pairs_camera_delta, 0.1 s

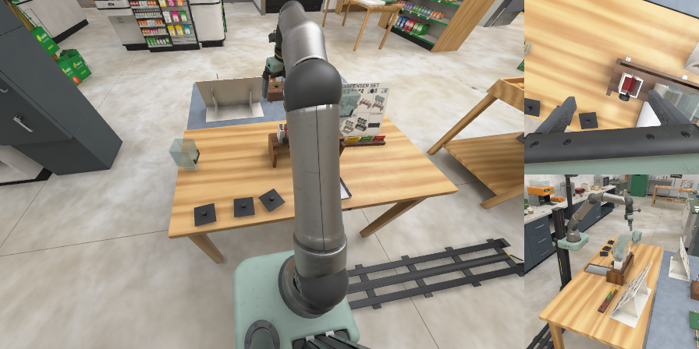R 59 -332 691, -11 49 86, 85 -40 34, 106. Base. Camera 741, 0 -60 -80

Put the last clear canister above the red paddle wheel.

position x=-52 y=+16 z=+6 rotation rx=+0.0 ry=-4.7 rz=-4.5 grip=+2 | base forward=+0 left=+0 turn_left=+0.0
